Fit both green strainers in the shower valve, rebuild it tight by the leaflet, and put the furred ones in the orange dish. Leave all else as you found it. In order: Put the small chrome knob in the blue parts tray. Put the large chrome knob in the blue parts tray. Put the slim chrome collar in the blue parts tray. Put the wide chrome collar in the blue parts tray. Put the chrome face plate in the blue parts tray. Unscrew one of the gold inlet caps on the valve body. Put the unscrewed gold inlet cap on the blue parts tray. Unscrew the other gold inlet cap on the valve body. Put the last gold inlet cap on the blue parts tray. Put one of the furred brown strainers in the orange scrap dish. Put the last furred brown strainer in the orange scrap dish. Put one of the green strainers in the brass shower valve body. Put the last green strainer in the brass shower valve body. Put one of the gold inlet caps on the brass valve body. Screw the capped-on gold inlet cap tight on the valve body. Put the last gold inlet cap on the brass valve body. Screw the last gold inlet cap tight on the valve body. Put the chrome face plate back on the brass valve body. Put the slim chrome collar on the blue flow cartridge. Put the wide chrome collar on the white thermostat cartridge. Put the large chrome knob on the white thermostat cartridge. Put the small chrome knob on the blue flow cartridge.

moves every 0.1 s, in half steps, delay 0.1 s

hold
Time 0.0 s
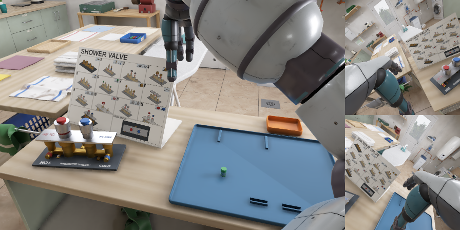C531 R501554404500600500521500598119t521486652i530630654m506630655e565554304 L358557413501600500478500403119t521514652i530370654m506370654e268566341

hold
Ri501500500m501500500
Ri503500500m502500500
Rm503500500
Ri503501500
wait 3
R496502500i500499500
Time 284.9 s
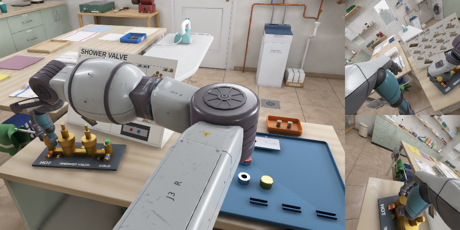C531 R399619416500600500430500571027t520534653i534582654m509582653e521562347 L358557413501600500478500403119t521514652i530370654m506370654e268566341

R500498500
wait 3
Rt501498501i500497500m500499501
R499500498500502500500i500496500m500497501
R499500498500504500500i500495500
R499500498499508498500i499501500m500499500
R500500500500520500500t501511498i499495498m500496498
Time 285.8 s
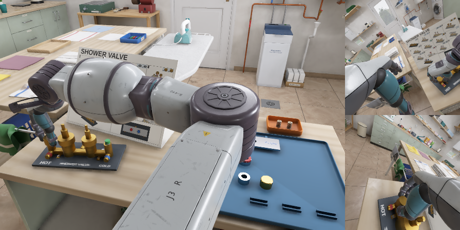C531 R399618416500600499433500574027t521532653i534580655m509580655e521561347 L358557413501600500478500403119t521514652i530370654m506370654e268566341

R502500499502534499500t502521495i498490497m499491497
R501500497500556500500t503528491i498486496m499487495
R499500498499574498500
R497500499501588497500t503526491i498484495m499486494
R497500499501598497500
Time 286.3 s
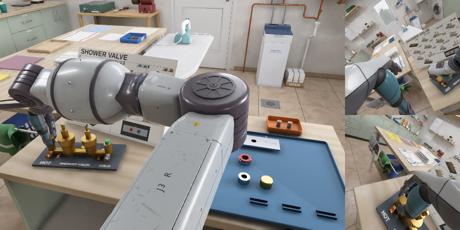C531 R399618416500600499479501598021t521537652i534578654m509579654e514556350 L358557413501600500478500403119t521514652i530370654m506370654e268566341

R499498498501604497500e409470532
R499498498501606497500i497485495
R497498499501584497500e413484527
R499498498500542496500
hold
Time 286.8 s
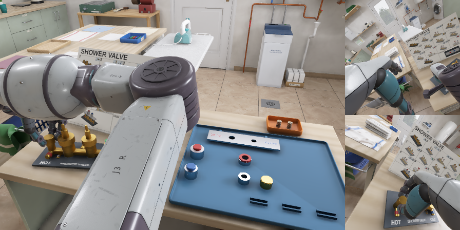C531 R398618416499600500552500586021t521537652i534578654m508578654e495552356 L358557413501600499478500403119t521514652i530370654m506370654e268566341

hold
hold
Rt502513497i499492498m500493498
R499498498500498500500t499500500i500499500m500499500
R499498498500496500500t500499500i500501500m500501500
R499500498500494500500
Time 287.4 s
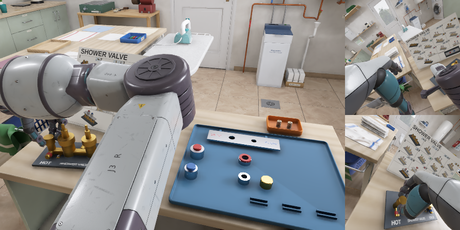C531 R398618416500600500551500586024t521535653i534580655m508580655e494551356 L358557413501600500478500403119t521514652i530370654m506370654e268566341

R502500499500486500500t500500499i500500499m500501499
R502500499500472500500t500499500i500501500
R500500500498440501500t500498500i500501500m500502500e562508482
R500500500498410501500i499501500
R503500501498396501500m500501500e595524467
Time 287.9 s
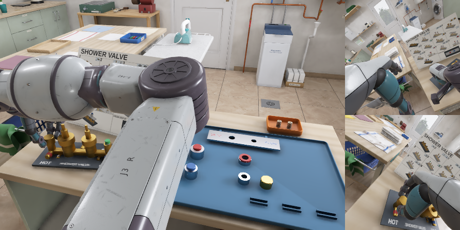C531 R398618416501600499512500599028t521533653i534582655m508582654e505553353 L358557413501600500478500403119t521514652i530370654m506370654e268566341

R504500500499398503500e585520467
R503500501500408504500m500499500e569514470
R503500501500418504500
R502500503499426503500
R502502503499452503500e522528493
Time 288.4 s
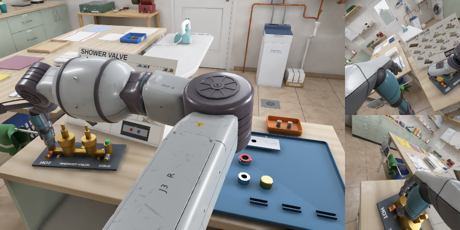C531 R399618416502600500436501577028t521533653i533582655m508582654e520559347 L358557413501600500478500403119t521514652i530370654m506370654e268566341

R501500502498480504500
hold
hold
Rm501500500
R500500500500502500500t501503500i500496500m501496500
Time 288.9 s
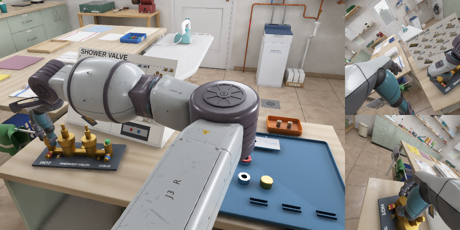C531 R399618416500600500430500571028t521533653i533582655m508582654e521560347 L358557413501600500478500403119t521514652i530370654m506370654e268566341

R500500500500504500500i500495500
R500500500500508500500t500503501i501500500m500501500
R499500498500520500500t501504499i500498499m500498499
R499502498500534500500t502515496i499493498m500493497
R499502498500556500500t503525492i498487496m499487495e479486508
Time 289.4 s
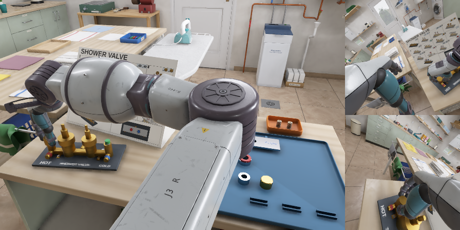C531 R399618416500600499441500581024t521536653i534580654m509580654e520558347 L358557413501600500478500403119t521514652i530370654m506370654e268566341

R497500499502574499500t503526492i498486496m499486495
R497498499501588497500t503526492i498485496m499486495
R498498501501598497500e421464529
R498498501501604497500
R497498499501606497500t504526491e395474532
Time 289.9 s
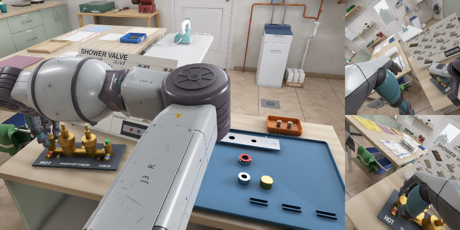C531 R398618416499600499517501599021t520537653i535578655m508579654e505553353 L358557413501600499478500403119t521514652i530370654m506370654e268566341

R497498499501582497500
R499498498502542496500
hold
R502498499499502498500
hold
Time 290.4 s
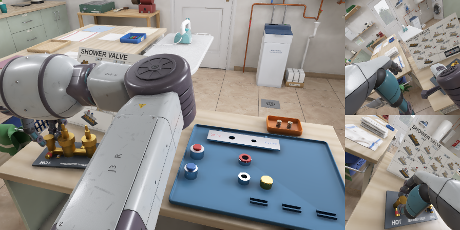C531 R398619416499600500552500585021t520537653i535578655m508579654e494551356 L358557413501600500478500403119t521514652i530370654m506370654e268566341

R500498500499500498500
Rt502513497i498493498m500493498
R500498500500498500500t501500500i500500501m500499500
Rt500499500i500501500m500501500
R502500499500496500500
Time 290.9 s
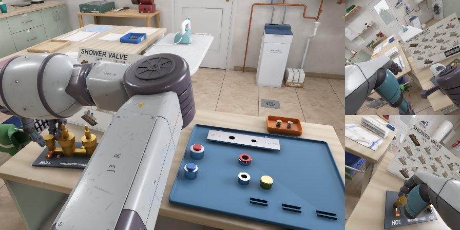C531 R398618416500600500551500586025t520535653i535580655m509580655e494551356 L358557413501600500478500403119t521514652i530370654m506370654e268566341

R500500500500490500500t500500499i500501499m500501499
R500500500500480500500
R500500500498456501500t500498500i500502500m500503500e544498486
R502500499498424501500i500502500
R504500500500402500500m500502500e592518470
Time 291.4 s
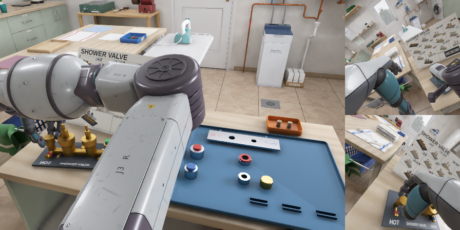C531 R398618416501600499512501599029t520533653i535582655m508584654e503552353 L358557413501600500478500403119t521514652i530370654m506370654e268566341

R504502500501396502500i500502500m500500499
R503500501499402503500i499501500m500499500e578520469
R503500501498414504500t501500500e558514475 Le502500499
R501498502499422503500
R499496503500436504500
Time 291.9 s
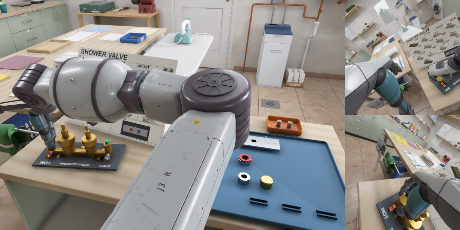C531 R399618416502600500441501581030t521533653i534584655m508583654e519556347 L358556413501600500478500403119t521514652i530370654m506370654e268566341

R503504501498466504500
R501500502498490504500
Rm501500500
hold
R500500500500500500500
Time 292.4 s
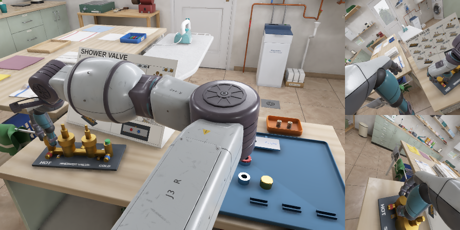C531 R399618416500600500430500571030t521533653i534584655m509583654e521560347 L358557413501600500478500403119t521514652i530370654m506370654e268566341

Ri500499500m500499500
Rt500503500i500495500m500496500
R500502500500502500500t500504500i500495500m500495500
R500500500500504500500i500494500m500498500
R500500500500506500500i500498499m500498499e496488500
R500502500500518500500t502518495i498491497m499491496
